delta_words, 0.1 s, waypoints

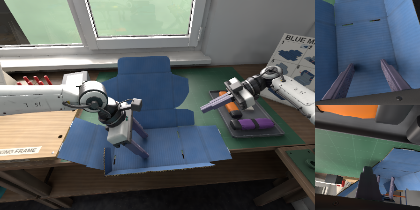R 197 416 413, -82 57 -8, 9 0 -100, 0. L -48 451 268, 41 91 4, 9 0 -100, 70. Base. Head -5 43. Camera 1230, 0 69 73, 100 0 0

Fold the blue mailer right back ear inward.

R left 12 down 30 away 7 tipright 1 L left 1 down 10 tipaway 0 open 1 B500500500 E498500
